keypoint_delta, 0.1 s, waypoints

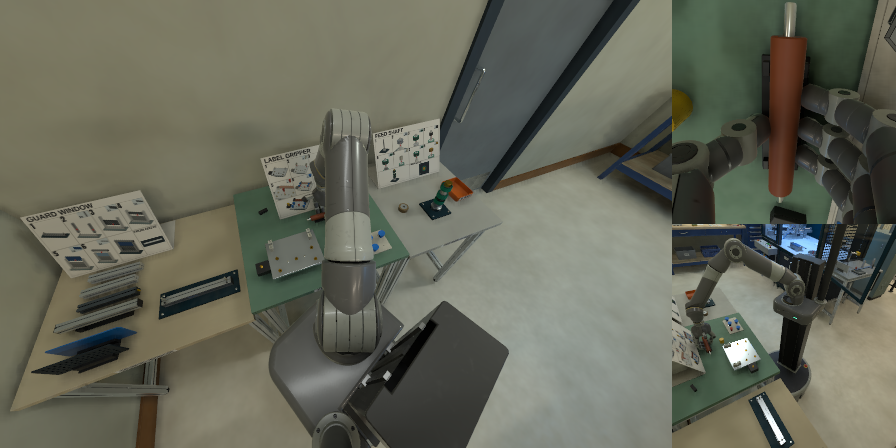R -54 854 711, 0 100 0, -36 0 93, 20, tips 0 -23 175, 30 21 178, 0 21 178, -30 21 178. Base. Head -45 53. Camera 883, 0 80 60, 100 0 0

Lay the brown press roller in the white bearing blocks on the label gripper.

R500500500494500514505500486t500521491i500488496m500487496r500488496 B500500499 E502500
